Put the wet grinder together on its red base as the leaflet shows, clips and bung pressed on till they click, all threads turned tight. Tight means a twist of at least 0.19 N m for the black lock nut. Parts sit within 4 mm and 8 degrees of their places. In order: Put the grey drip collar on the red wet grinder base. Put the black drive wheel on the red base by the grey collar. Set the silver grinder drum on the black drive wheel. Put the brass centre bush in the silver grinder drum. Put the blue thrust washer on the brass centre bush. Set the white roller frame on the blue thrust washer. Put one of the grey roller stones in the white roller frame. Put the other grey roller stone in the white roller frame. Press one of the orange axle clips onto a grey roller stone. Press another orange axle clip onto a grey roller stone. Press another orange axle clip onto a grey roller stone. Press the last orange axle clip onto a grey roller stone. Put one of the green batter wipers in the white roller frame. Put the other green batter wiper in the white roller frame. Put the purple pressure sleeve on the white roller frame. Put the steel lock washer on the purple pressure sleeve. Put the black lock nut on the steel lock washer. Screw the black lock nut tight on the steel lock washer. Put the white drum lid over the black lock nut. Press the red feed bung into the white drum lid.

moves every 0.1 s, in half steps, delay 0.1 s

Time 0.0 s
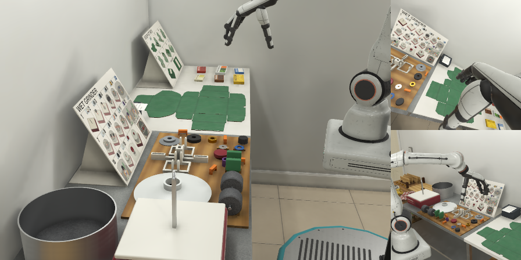C524 R553601681500600500405500530136t521485675i530648677m506649678r482650673l460647646e665535608

hold
R500504500
R500518500e500518500
R502536501e500536500
R502548501e500544500
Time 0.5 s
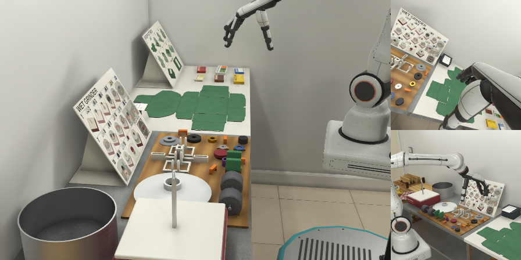C524 R553606681500600500405500530136t521485675i530648677m506649678r482650673l460647646e665539608

R500548500e500542500
R500544500e500542500
R502540501e500542500
R502528501e501542498
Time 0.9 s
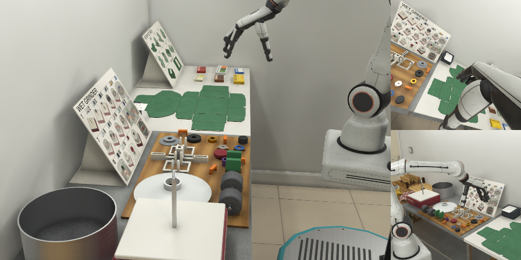C524 R553616681500600500405500530136t521485675i530648677m506649678r482650673l460647646e665548608

hold
hold
hold
hold
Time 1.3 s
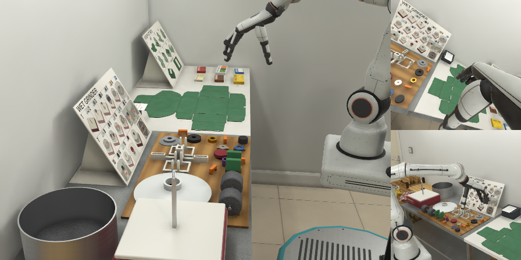C524 R553617681500600500405500530136t521485675i530648677m506649678r482650673l460647646e665551608

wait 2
Ri499500500m500491500r500498500
Ri496500500m500463493r500472500l501489505
Ri493500499m501429466r501427480l505450508
Ri493500499m503429436r503415438l510415480
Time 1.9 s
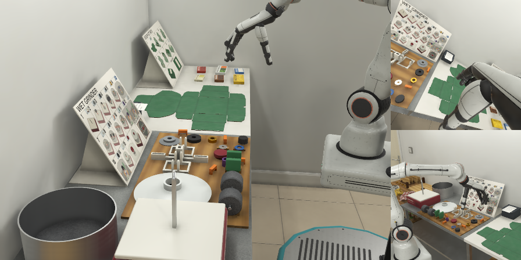C524 R553617681500600500405500530120t521485675i526648677m505604667r482611670l462626654e665551608

Rm503459445r503446427l509426438
R500500500m502488471r502484453l506467436
Rm500497490l501496466
Rm500499493r501500497l500503491
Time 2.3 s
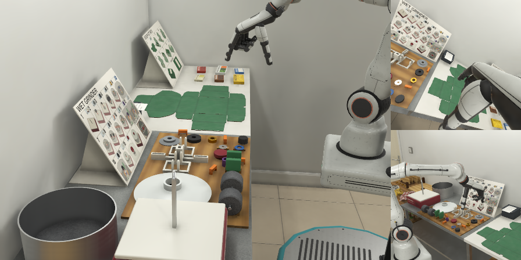C524 R553617681500600500405500530100t521484675i521648676m509562611r486556599l470554589e665551608

Rr500500497l500501496
Rr500500497
Rr500500497l500500498
hold
R500500500t500502501i500493502r500501498
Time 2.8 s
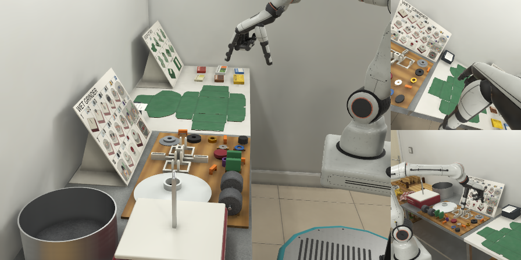C524 R553617681500600500405500530100t521484675i521648676m509562606r486556595l470556585e665551608

R492506494497498501500t500507501i500486502
R479516488496496500500t500512501i500483501
R461530480494494499500t500514501i500487500
R445538472492494503500i500489500
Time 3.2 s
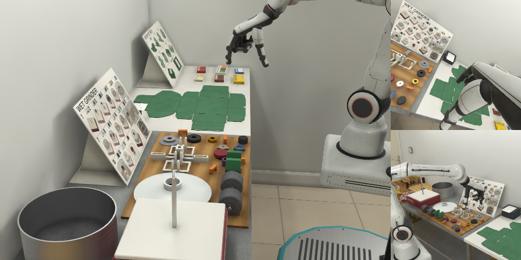C524 R548621678501600497404501527078t521496678i521629678m509562606r486557594l470556585e662550611

R437544469489492504500i500487500
R437544469489492504500t500503498i500487500
R437544469489492504500t500508499i500488500
R436546466489492504500t500511500i500495500
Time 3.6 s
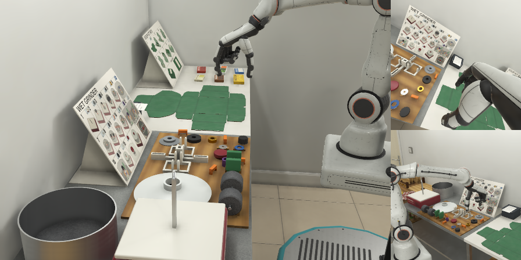C524 R534631671500599489402502521062t522505677i521614678m509562606r486557594l470556585e653550619

R436546466489492504500t500512500i500497500
R436544466489492506500t500512500
R436544466489492506500t500504500
R435544468489492506500t500505500i500492499m500500498r500500499l500500499
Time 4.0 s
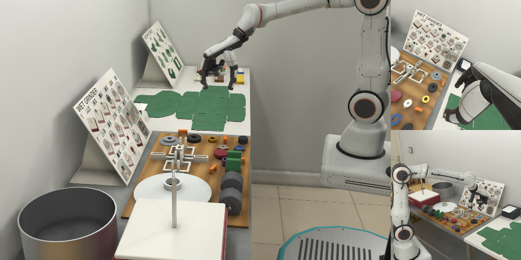C524 R520641663500598481401502514047t522518677i522611678m509562606r486557594l470556585e641551626

R436546466487492505500t499500500i500499500m501500500r500500499l501500500
R437546469489492504500t500505500m500500501r500501500
R436546466489492504500m500500501r500500501
R436546466489492506500t500503500
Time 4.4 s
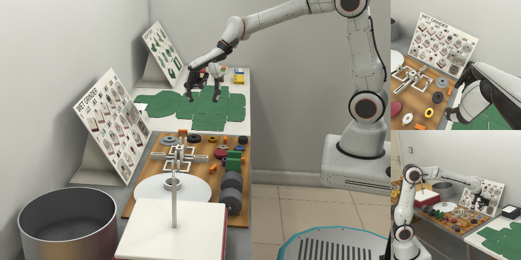C524 R505651656501596473400503507043t522522677i522609678m509562606r486557594l470556585e626555632

R438546467489492506500
R437546469489494506500
R438548467489494506500
R440548468489492506500
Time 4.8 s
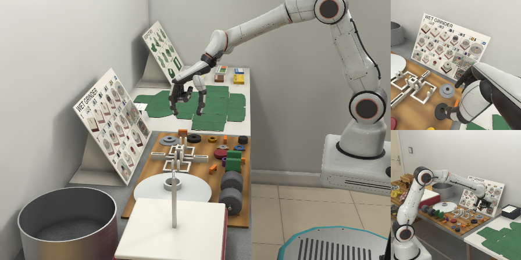C524 R491662648501594466400501500042t521522677i522610678m509562606r486557594l470555585e611562637

R443550471489494504500
R446552473489494504500
R461544480491496505500
R476534489
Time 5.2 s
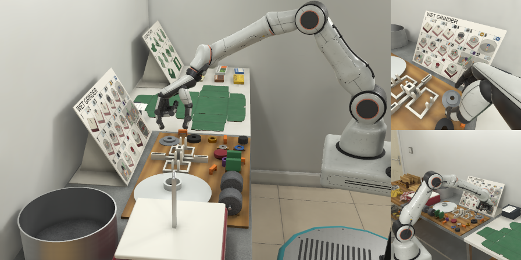C524 R480674642503591459400500494042t521522677i522610678m509562606r486557594l470555585e598572641

R491516496
hold
R500496500499500502500
hold
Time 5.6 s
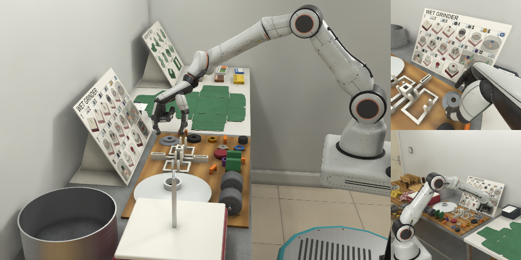C524 R478676641501591458400499495042t521522677i522610678m509562606r486557594l470555585e597573641

hold
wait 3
R504496502
hold
hold
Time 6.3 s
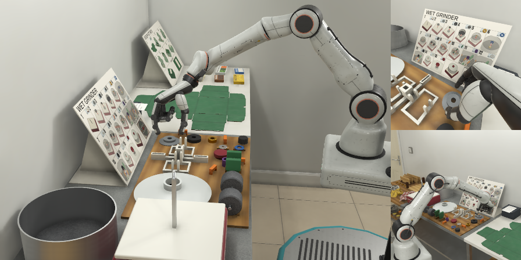C524 R479676642501591458400499495042t521522677i522610678m509562606r486557594l470555585e597573641

hold
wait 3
R501508503
R500518504
R500526504
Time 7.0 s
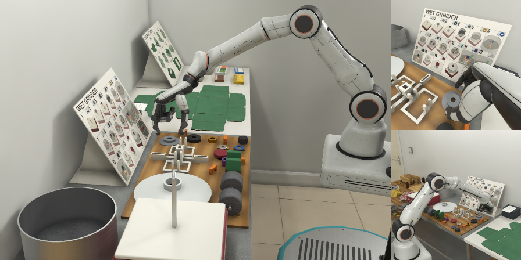C524 R478678642501591458400499495042t521522677i522610678m509562606r486557594l470555585e596574641

R501528503
R502522501
R502514501
hold
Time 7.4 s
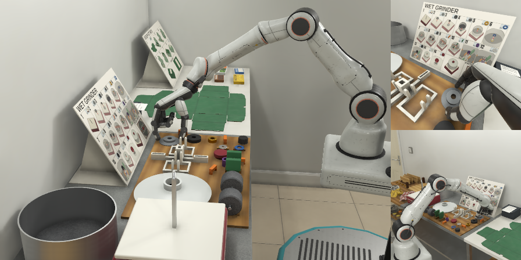C524 R478683642501591458400499495042t522522677i522610678m509562606r486557594l470555585e594576642

hold
hold
Rt499505500i500495500
hold
Rt499505500i500495500
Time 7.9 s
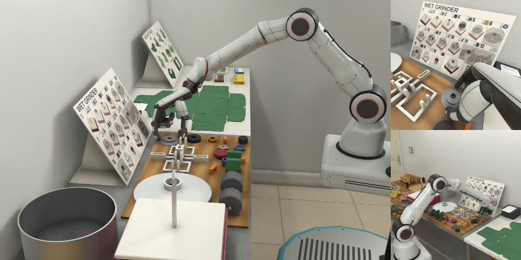C524 R478683642502591458400499495039t522524677i522606678m509562606r486557594l470555585e594576642

Rt499506500i500496500
Ri500495500
Rt499506500
Rt499506500i500495500
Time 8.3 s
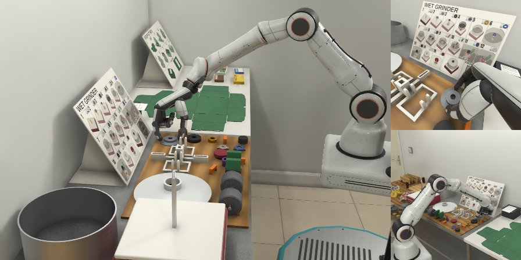C524 R478683642502591458400499495033t523527677i522602678m509562605r486557594l470555585e594576642

Rt499506500i499500500
Rt499505499i500497499r500500499
Rt499512498i501490498m500500497r500501496l500500497
Rt500518496i502482496m500499495r500500496l500500496
Rt500521496i502480496r500500496l501500496
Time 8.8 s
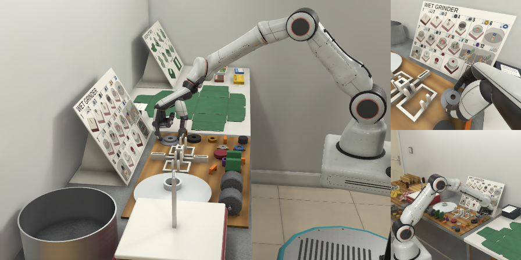C524 R478683642502591458400499495033t523528677i522602678m509562604r486557592l470556583e594576642

Rm500500495r500500496l501501496
Rm500500495r500500496
Rm500500496r500501496l501501497
R503504499m500500496r500501496l500501497
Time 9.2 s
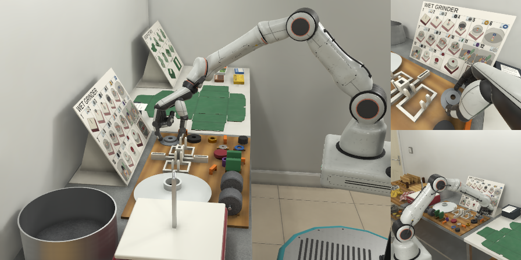C524 R478683642501591458400499495032t523528677i522601678m509561597r486557587l470557578e594576642

Rm500500496r499501496l500501497
R503494499m500500496r499501496l500501497
R503480499m500501497l500501497
R503454493
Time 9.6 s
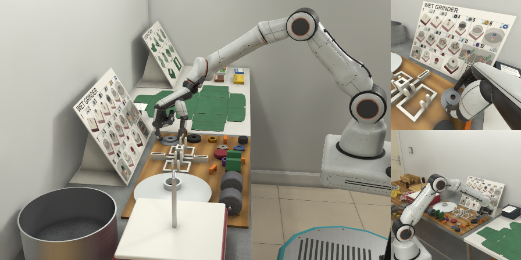C524 R478682642502591458400499495032t522528677i521601678m509561592r486558582l470558574e595575642

R503426484m500502498r500502498l500501499
R504414467
R505416445
R508426426
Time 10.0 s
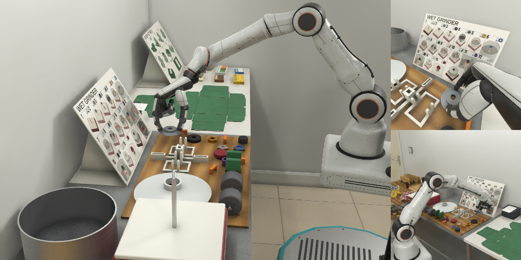C524 R479667637501591458400498495033t522528677i521601678m509563590r486560580l469559573e601568637

R508434416
R510444412
R510452408
R510456403
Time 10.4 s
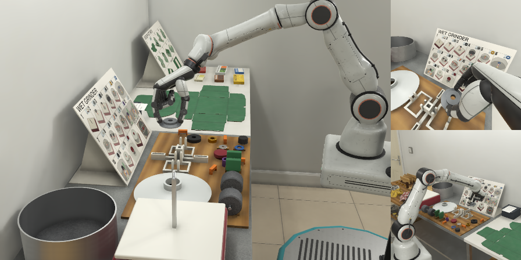C524 R480653618501591458400499495033t522528677i521601678m509563590r486560580l469559573e608562628

R510462403
R510464401
R510464401
R510464401
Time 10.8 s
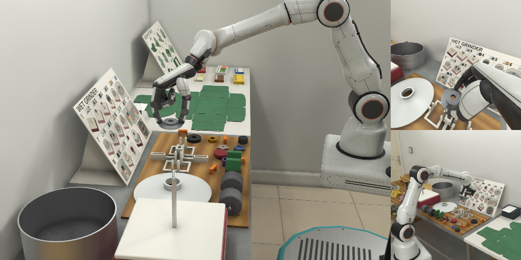C524 R481645596501591458400499495033t522528677i521601678m509563590r486560580l469559573e613559621

R510466401
R509466400
R510466401
R510466401
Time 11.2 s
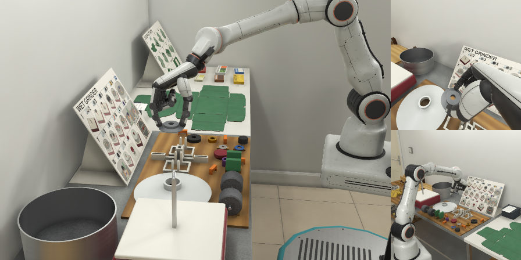C524 R482639574501591459400499495033t522528677i521601678m509563590r486560580l469559573e615558615

R510464401
R510464403
R512466402
R512466402
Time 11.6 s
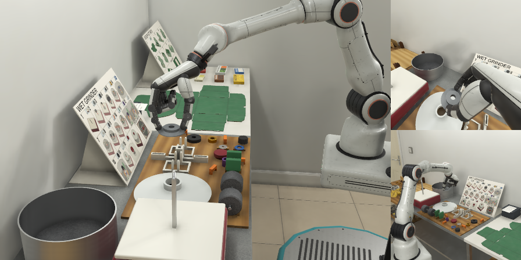C524 R484631552501591459400499495033t522528677i521601678m509563590r486560580l469559573e615558609

R510466401497500501500
R509464400
R511466399
R510466401
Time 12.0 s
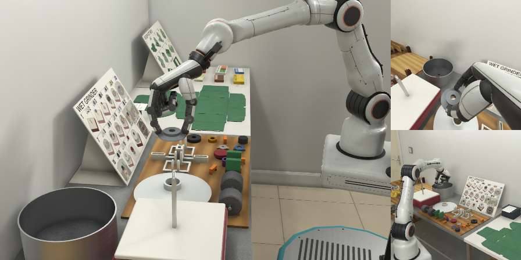C524 R485625530501591458400499495033t522528677i521601678m509563590r486560580l469559573e613561602

R510466401
R510466401
R510470401
R511474399
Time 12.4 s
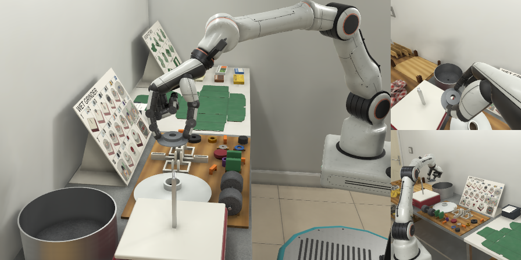C524 R487618508501591458400499495033t522528677i521601678m509563590r486560580l469559573e608567592

R511480399
R509490405
R508506416
R507518437
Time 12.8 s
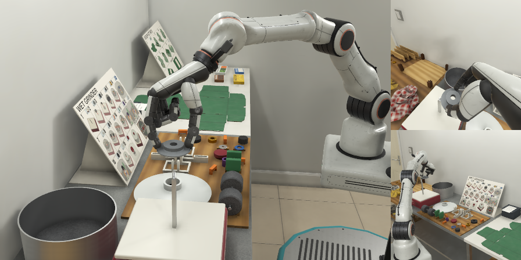C524 R488615486501591458400499495033t522528677i521601678m509563590r486560580l469559573e601578579

R504524467
R503518488
hold
R501498503
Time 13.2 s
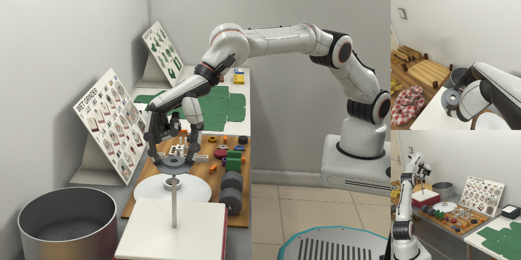C524 R489620479501591458400499495033t522528677i521601678m509563590r486560580l469559573e601580577

hold
hold
hold
hold
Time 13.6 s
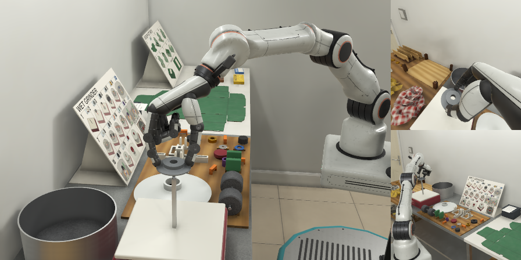C524 R488620479501591458400499495033t522528677i521601678m509563590r486560580l469559573e601580577

R505498504
hold
hold
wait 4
R502498501495500496500
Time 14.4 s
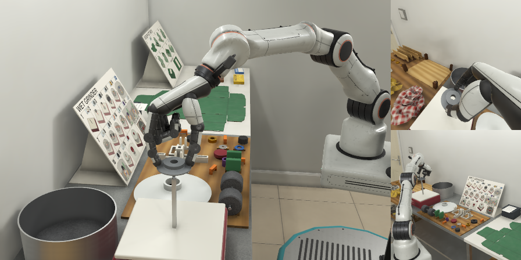C524 R489620479501591458400499495033t522528677i521601678m509563590r486560580l469559573e601579577

R501500503490500493500
R500508504
R504514502
R504522500
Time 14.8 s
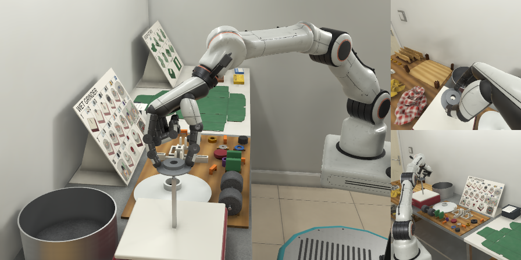C524 R488622479504589454400502495033t522528677i521601678m509563590r486560580l469559573e601579578

R504526502
R503524503
R502516501
R502506501
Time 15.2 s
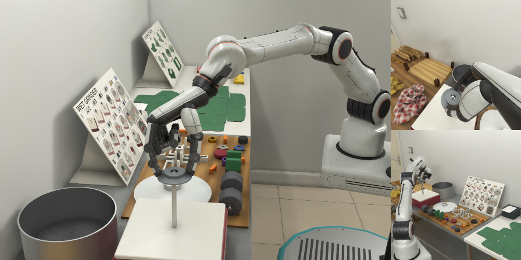C524 R489627479504589454400501495033t522528677i521601678m509563590r486560580l469559573e601578579

hold
hold
hold
hold
R504514502
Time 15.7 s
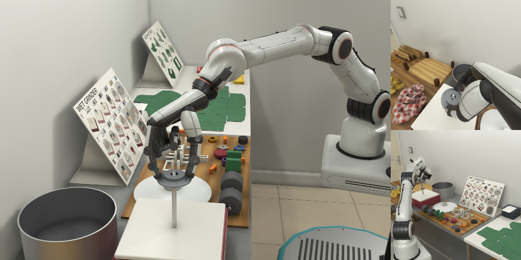C524 R489628479504589454400501495033t522528677i521601678m509563590r486560580l469559573e601578579

R504532502
R504548502502500501500
R502554501504500502500
R504560502
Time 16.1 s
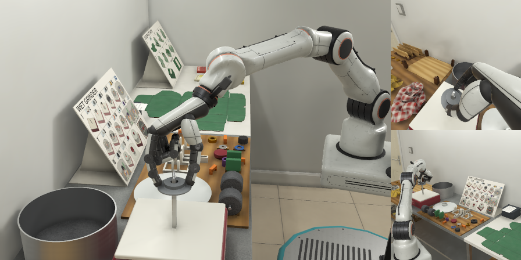C524 R489636479503589455400501495033t522529677i521602678m509563590r486560580l469559573e601579578

R504562502503500503500
R504562502
R504560500502500501500
R502556501504500502500
